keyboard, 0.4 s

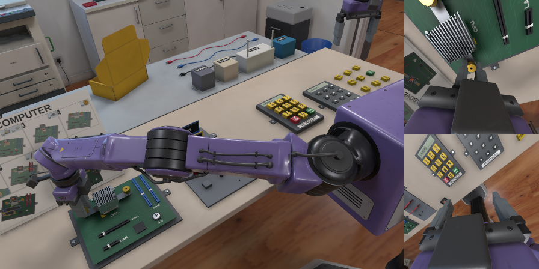R 454 398 945, 0 100 0, 100 0 9, 94. L -394 673 540, 0 100 0, -8 0 -100, 20. Base. Camera 718, -5 62 78, 100 8 0

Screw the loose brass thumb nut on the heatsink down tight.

L> z12
